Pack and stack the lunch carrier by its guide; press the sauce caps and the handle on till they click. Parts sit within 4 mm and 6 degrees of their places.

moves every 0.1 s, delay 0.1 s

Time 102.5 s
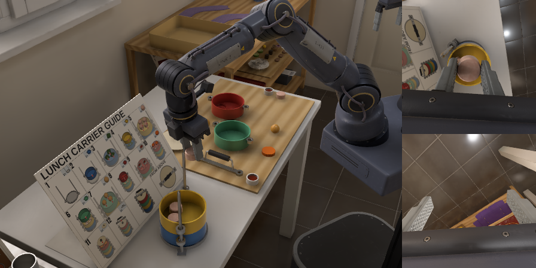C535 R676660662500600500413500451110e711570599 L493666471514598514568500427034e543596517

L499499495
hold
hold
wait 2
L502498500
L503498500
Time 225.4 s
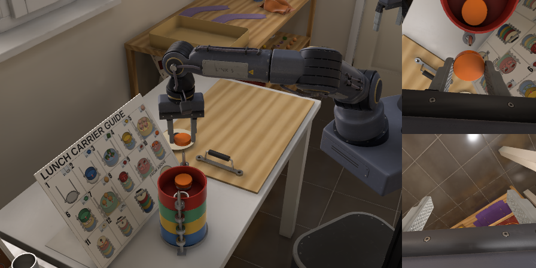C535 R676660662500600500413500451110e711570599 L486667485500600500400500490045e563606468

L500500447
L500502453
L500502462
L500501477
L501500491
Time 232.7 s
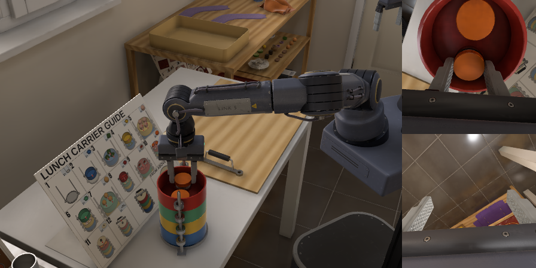C535 R676659662500600500413500451110e711571599 L487687471500600500400500502045e564616462

L501501500
L501503500
hold
L501500500
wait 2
L501500500500500500514
L501500500500500500507
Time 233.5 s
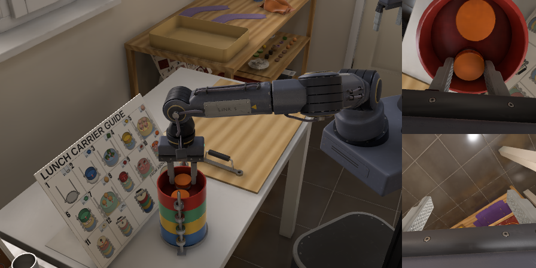C535 R676660662500600500413500451110e711571599 L487687471500600500400500502045e563617462

hold
hold
hold
hold
L501493500
L501482500
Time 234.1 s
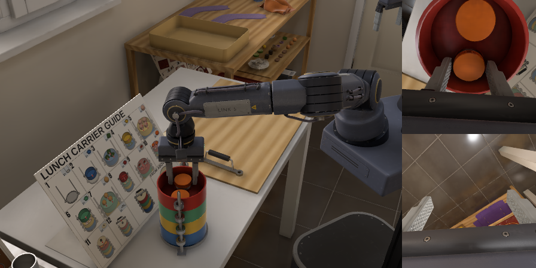C535 R676660662500600500413500451110e711571599 L487688471500600500400500502052e563617462

L501471501
L501464504
L499465514
L498475530
L497488542500499500500
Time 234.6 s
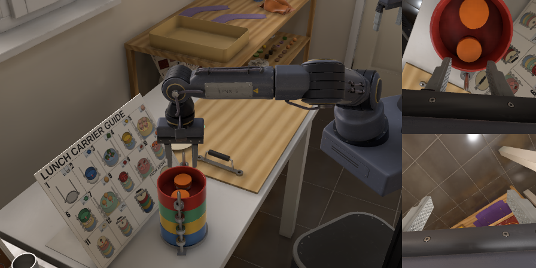C535 R676659662500600500413500451110e711571599 L486673474500600500400500502052e564610465

L496497549500498500500
L496504550500498500500
L496508551501498500500
L496512551501498500500
L496515551
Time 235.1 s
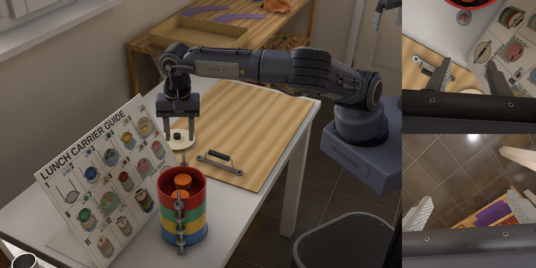C535 R676660662500600500413500451110e711571599 L484672499500600500400500499052e557608473

L496516549500498500500
L496518549
L496520549500498501500
L497522548
L497523546501498500500
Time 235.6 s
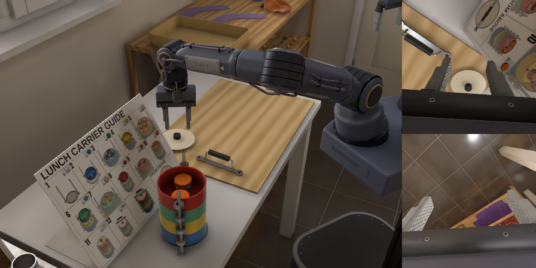C535 R676660662500600500413500451110e712571599 L481682527500600500400500496052e544613483

L496524544
L497527545500498501500
L497530543500498501500
L497532541
L497535537500499500500
